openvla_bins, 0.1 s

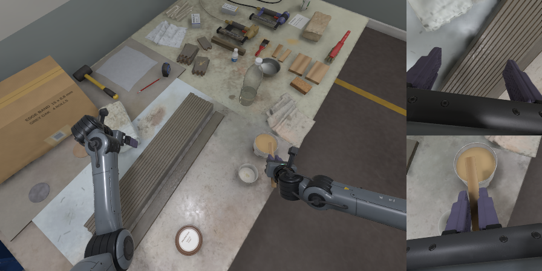R 282 94 803, 8 -28 96, 99 10 -5, 17. L -326 34 811, 13 25 96, 99 2 -14, 94. Base. Head 0 64. Camera 950, 0 -44 -90

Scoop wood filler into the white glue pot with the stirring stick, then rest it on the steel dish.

130 126 134 123 127 129 0 128 128 128 128 128 128 255 128 128 128 128 128
